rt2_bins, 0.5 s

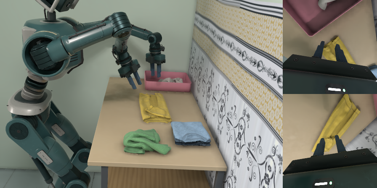R 430 80 117, 45 0 -89, 63 71 31, 34. L 548 256 121, 10 -1 -99, 66 -75 7, 36. Base. Camera 336 -1390 646, 8 93 -37, 100 -6 6

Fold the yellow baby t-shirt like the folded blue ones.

0 141 160 113 105 122 191 177 133 114 112 133 130 82 172 128 128 128
